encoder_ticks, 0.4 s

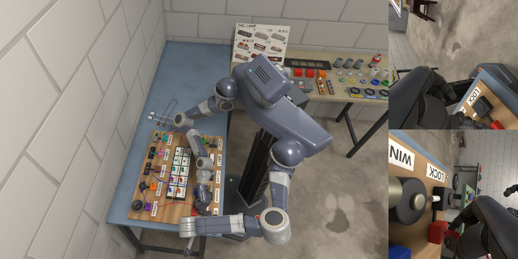R joints 30 46 -107 102 3 -38 -11, 428 98 55, 73 11 -67, -11 99 3, 0, tips 15 37 123, 15 60 126, 7 45 63, -10 43 56, -22 42 51. L joints 37 101 -113 73 128 -102 157, 432 214 168, -16 -52 -84, 75 -62 24, 12, tips 15 -28 124, 15 -67 125, 6 -43 74, -10 -41 66, -21 -39 60. Torso joints 649. Base. Camera 649 486 1289, -30 -54 -79, -87 48 0
2387,2576,831,3209,2087,1618,1927,0,15,37,123,15,60,126,7,45,63,-10,43,56,-22,42,51,2470,3197,768,2874,3500,888,3832,12,15,-28,124,15,-67,125,6,-43,74,-10,-41,66,-21,-39,60,649,0,0,2048

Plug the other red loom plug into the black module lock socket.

2369,2574,843,3206,2088,1600,1928,0,17,59,114,21,31,113,7,45,63,-11,43,56,-21,41,51,2471,3197,768,2875,3500,888,3832,13,15,-27,124,15,-66,126,6,-43,73,-10,-41,66,-21,-39,59,649,0,0,2048
